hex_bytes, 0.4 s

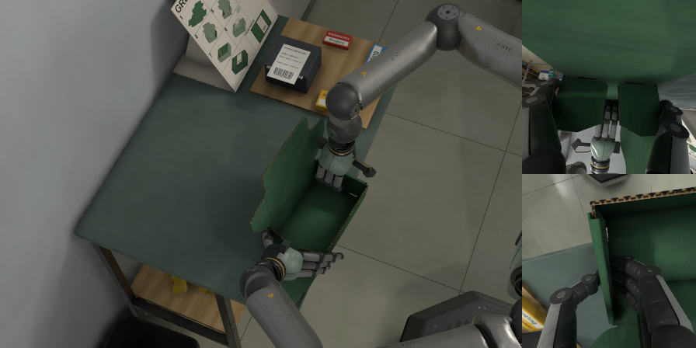R 104 1530 888, -4 100 3, -55 1 -83, 5, tips 0 -13 143, 23 8 147, 0 9 146, -23 9 147. L 11 1535 710, 38 64 67, -88 2 48, 126, tips 0 84 140, 23 -76 145, 0 -83 141, -23 -99 131. Base. Camera 2371, -4 86 51, 100 5 0

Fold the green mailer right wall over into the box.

800800800800800800FFF8008008008008008008008008008008008007EF8027F980080080011E80074085B8008948478008A084D800897859800800800
